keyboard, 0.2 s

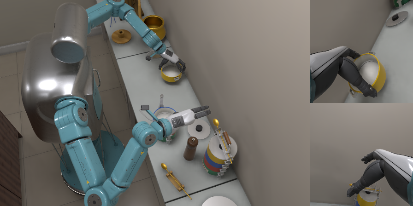R 145 869 540, 44 67 60, 85 -52 -4, 96, tips 15 -12 123, 21 106 124, 4 106 125. L 104 1160 1001, 8 100 -1, -97 8 22, 96, tips 15 19 120, 21 -111 122, 4 -109 124. Base. Camera 1247, 1 83 56, 100 -1 0

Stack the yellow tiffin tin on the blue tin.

L> a4 r33 s29
